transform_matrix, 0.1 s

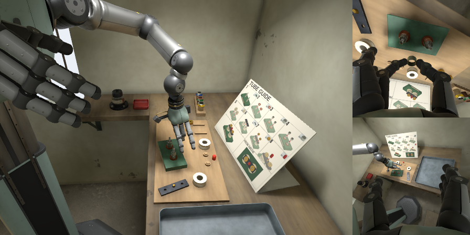R 439 -46 572, 35 71 -61, 82 -55 -17, 126, tips 0 -75 145, 23 74 147, 0 74 147, -23 74 147. L 375 412 118, 9 5 -99, -78 62 -4, 17, tips 0 19 145, 23 -78 145, 0 -15 146, -23 -85 142. Base. Camera 707 -227 695, -40 73 -56, 87 49 3
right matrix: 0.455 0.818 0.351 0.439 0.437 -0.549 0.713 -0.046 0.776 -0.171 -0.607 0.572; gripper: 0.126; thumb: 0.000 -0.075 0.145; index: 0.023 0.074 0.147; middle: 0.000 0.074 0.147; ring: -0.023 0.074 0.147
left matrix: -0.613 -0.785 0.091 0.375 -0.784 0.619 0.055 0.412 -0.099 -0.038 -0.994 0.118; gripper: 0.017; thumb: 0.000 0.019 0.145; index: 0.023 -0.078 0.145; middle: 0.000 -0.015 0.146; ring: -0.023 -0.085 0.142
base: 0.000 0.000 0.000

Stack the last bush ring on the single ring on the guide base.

right matrix: 0.455 0.818 0.351 0.439 0.436 -0.549 0.713 -0.047 0.776 -0.171 -0.606 0.572
left matrix: -0.539 -0.835 0.113 0.373 -0.829 0.550 0.105 0.376 -0.150 -0.037 -0.988 0.115; gripper: 0.003; thumb: 0.000 0.011 0.142; middle: 0.000 -0.003 0.142; ring: -0.023 -0.081 0.143
